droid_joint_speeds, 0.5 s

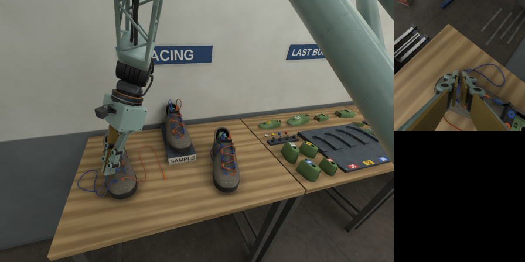R joints -13 47 91 32 52 -131, 797 325 131, -18 39 -90, 85 52 5, 5. Torso joints 162. Camera 305 176 585, 79 -25 -56, -28 -96 3

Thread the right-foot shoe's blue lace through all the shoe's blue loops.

[0.03, 0.03, -0.02, -0.01, -0.02, -0.02, 1.00, 0.000]
